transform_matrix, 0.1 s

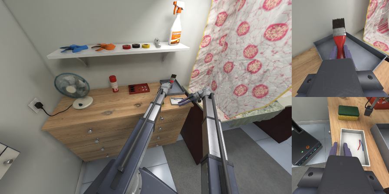R 730 138 869, -42 66 -62, 85 53 0, 20. L 909 312 928, 92 11 -38, 12 -99 0, 22. Camera 32 47 1489, 64 42 -65, 55 -84 0
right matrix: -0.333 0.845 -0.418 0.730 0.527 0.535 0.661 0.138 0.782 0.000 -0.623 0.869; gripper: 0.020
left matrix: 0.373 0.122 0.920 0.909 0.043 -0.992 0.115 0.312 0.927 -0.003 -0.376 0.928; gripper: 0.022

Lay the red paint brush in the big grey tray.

right matrix: -0.335 0.845 -0.417 0.730 0.528 0.535 0.660 0.138 0.780 0.001 -0.625 0.870
left matrix: 0.374 0.122 0.919 0.909 0.043 -0.993 0.114 0.312 0.926 -0.003 -0.377 0.928; gripper: 0.001
